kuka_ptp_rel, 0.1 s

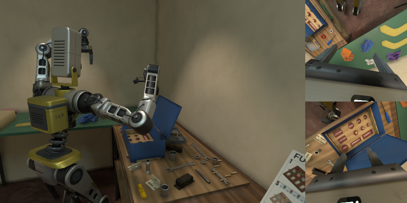R joints 125 105 -78 119 -63 115 -94, 249 -414 312, 25 25 -94, 83 44 34, 62. L joints 165 18 -137 64 -26 115 -150, 360 182 536, 0 0 -100, 0 100 0, 110. Torso joints 399. Base. Camera -601 -870 549, 87 44 -22, 45 -89 2

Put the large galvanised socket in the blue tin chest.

R: PTP_REL {A1 -4.09, A2 2.43, A3 2.95, A4 -2.59, A5 0.11, A6 -0.60, A7 -1.04}
L: PTP_REL {A1 -0.06, A2 -0.10, A3 0.02, A4 -0.21, A5 0.01, A6 0.11, A7 -0.03}
